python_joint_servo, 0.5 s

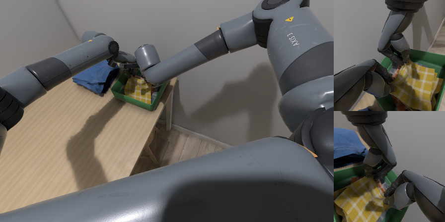R joints 80 43 -106 102 45 -58 113, 585 -49 97, -10 9 -99, 96 -24 -12, 0, tips 16 38 124, 24 51 125, 6 51 124, -13 48 121. L joints 64 33 -72 72 86 -51 -17, 633 23 94, -13 10 -99, -44 89 14, 0, tips 17 -40 124, 24 -57 124, 6 -54 126, -13 -49 121. Torso joints 712. Base. Camera 112 -17 667, 44 -12 -89, -26 -96 0
right.servo_j([1.399, 0.754, -1.850, 1.773, 0.778, -1.017, 1.968])
right.gripper.move(0.000)
right.move_thumb(0.016, 0.038, 0.124)
right.move_index(0.024, 0.051, 0.125)
right.move_middle(0.006, 0.051, 0.124)
right.move_ring(-0.013, 0.048, 0.121)
left.servo_j([1.118, 0.577, -1.256, 1.258, 1.503, -0.890, -0.293])
left.gripper.move(0.000)
left.move_thumb(0.017, -0.040, 0.124)
left.move_index(0.024, -0.057, 0.124)
left.move_middle(0.006, -0.054, 0.126)
left.move_ring(-0.013, -0.049, 0.121)
torso.move(0.712)
base.move(0.000, 0.000, 0.000)

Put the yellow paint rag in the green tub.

right.servo_j([1.375, 0.736, -1.878, 1.710, 0.708, -0.997, 1.981])
right.move_thumb(0.021, 0.068, 0.111)
right.move_index(0.022, 0.033, 0.117)
right.move_middle(0.006, 0.044, 0.120)
left.servo_j([1.119, 0.509, -1.265, 1.147, 1.524, -0.820, -0.364])
left.move_thumb(0.021, -0.068, 0.111)
left.move_index(0.024, -0.044, 0.119)
left.move_middle(0.006, -0.043, 0.121)
